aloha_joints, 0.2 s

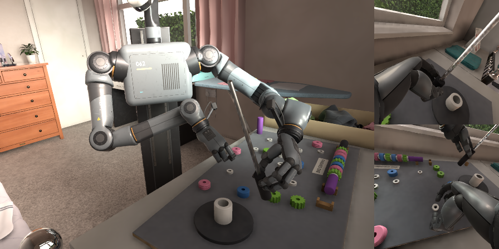R joints 26 11 -71 113 2 -80 85, 372 190 64, -15 40 -91, 98 16 -9, 17, tips 17 23 107, 26 69 109, 6 44 75, -13 40 67. L joints 26 51 -23 100 75 -48 47, 648 176 147, -3 -77 -64, -100 -4 9, 20, tips 16 -29 123, 25 -65 125, 6 -66 124, -14 -43 56. Torso joints 610. Base. Camera 1114 -111 489, -92 20 -34, 23 97 -5
[0.445, 0.890, -0.402, 1.744, 1.304, -0.831, 0.819, 0.21, 0.016, -0.029, 0.123, 0.025, -0.065, 0.125, 0.006, -0.066, 0.124, -0.014, -0.043, 0.056, 0.458, 0.186, -1.241, 1.976, 0.033, -1.390, 1.488, 0.17, 0.017, 0.023, 0.107, 0.026, 0.069, 0.109, 0.006, 0.044, 0.075, -0.013, 0.040, 0.067, 0.610, 0.000, 0.000, 0.000]

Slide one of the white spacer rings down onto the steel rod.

[0.436, 0.831, -0.348, 1.690, 1.506, -0.824, 0.638, 0.06, 0.022, -0.070, 0.102, 0.023, -0.042, 0.116, 0.006, -0.044, 0.114, -0.013, -0.043, 0.056, 0.458, 0.186, -1.241, 1.977, 0.033, -1.389, 1.488, 0.18, 0.017, 0.024, 0.107, 0.026, 0.069, 0.109, 0.006, 0.044, 0.075, -0.013, 0.041, 0.067, 0.610, 0.000, 0.000, 0.000]
